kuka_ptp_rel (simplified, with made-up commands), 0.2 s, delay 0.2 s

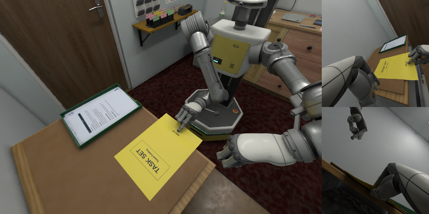R joints 122 8 -121 89 -150 87 -42, 737 96 12, 87 -4 -50, 50 -3 87, 0, tips 17 43 135, 18 56 136, 7 47 77, -11 44 68. L joints 80 51 -27 61 94 -83 -27, 803 296 151, 15 -20 -97, -58 77 -25, 0, tips 23 -48 87, 19 -51 134, 6 -47 80, -11 -43 72. Torso joints 436. Base. Camera 1029 274 556, -46 -46 -76, -67 74 -4

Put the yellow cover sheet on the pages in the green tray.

R: PTP_REL {A1 1.78, A2 1.67, A3 1.15, A4 0.52, A5 1.94, A6 -1.59, A7 -1.58}
R: GRIP(0.1)
R: SET_middle({middle_x 0.0, middle_y 0.1, middle_z -2.8})
R: SET_ring({ring_x 0.0, ring_y 0.5, ring_z -1.9})
